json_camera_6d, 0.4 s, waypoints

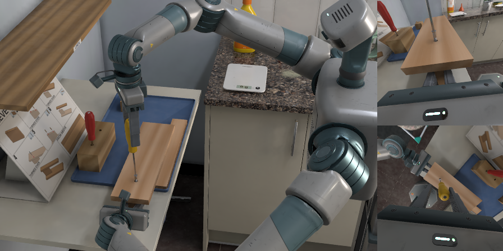R -154 27 1492, 0 82 57, -33 -54 77, 56. L -153 229 1627, 16 -17 97, 99 9 -14, 18. Base. Camera 1136, 0 -83 -56
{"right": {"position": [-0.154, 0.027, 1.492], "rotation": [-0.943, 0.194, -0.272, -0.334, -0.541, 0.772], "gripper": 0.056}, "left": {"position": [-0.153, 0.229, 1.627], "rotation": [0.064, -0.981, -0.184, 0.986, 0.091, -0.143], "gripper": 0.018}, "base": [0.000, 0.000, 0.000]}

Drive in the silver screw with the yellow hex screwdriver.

{"right": {"position": [-0.154, 0.027, 1.492], "rotation": [-0.206, 0.561, -0.802, -0.979, -0.120, 0.167], "gripper": 0.056}, "left": {"position": [-0.154, 0.230, 1.628], "rotation": [0.068, -0.983, -0.171, 0.986, 0.092, -0.138], "gripper": 0.000}, "base": [0.000, 0.000, 0.000]}
